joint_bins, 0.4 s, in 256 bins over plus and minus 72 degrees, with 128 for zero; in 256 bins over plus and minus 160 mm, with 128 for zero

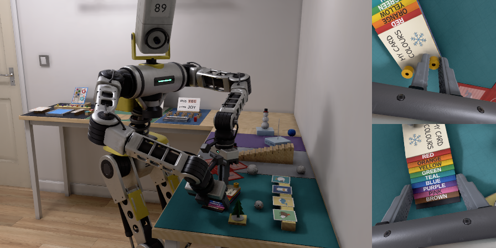R joints 67 44 -87 67 -56 68 -93, 491 -187 16, -12 66 -75, 98 18 0, 70. L joints 88 -3 -108 70 94 -73 138, 445 -72 40, 0 0 -100, -90 43 0, 16. Torso joints 399. Base. Camera 1053 -1014 512, -62 75 -24, 77 63 0

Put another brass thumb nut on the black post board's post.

128 128 128 127 128 128 127 143 126 129 129 129 126 127 39 19 130 128 128 128
